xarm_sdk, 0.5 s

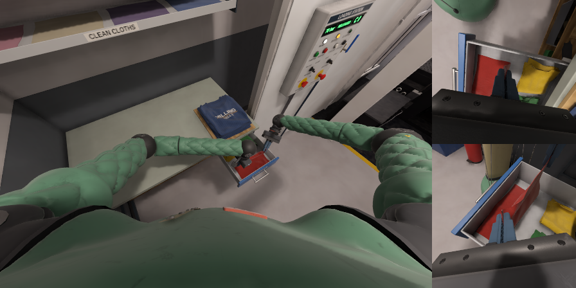R 605 -332 817, -66 39 -64, 28 92 27, 2. L 501 -143 823, 2 10 -99, 84 53 7, 2. Base. Head 0 58. Camera 134 -6 1665, 52 0 -85, 0 -100 0
right.set_servo_cartesian([605.4, -332.1, 817.2, 157.2, -45.9, 179.7])
right.set_gripper_position(16)
left.set_servo_cartesian([500.6, -143.2, 822.5, 175.8, -4.4, 122.6])
left.set_gripper_position(15)
base.move(0.0, 0.0, 0.0)
head.move(-0.1, 58.0)

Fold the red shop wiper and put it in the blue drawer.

right.set_servo_cartesian([605.6, -332.8, 842.9, 155.5, -59.8, 165.8])
right.set_gripper_position(23)
left.set_servo_cartesian([495.8, -142.4, 850.2, 178.2, -5.0, 122.1])
left.set_gripper_position(23)
head.move(-0.2, 57.9)
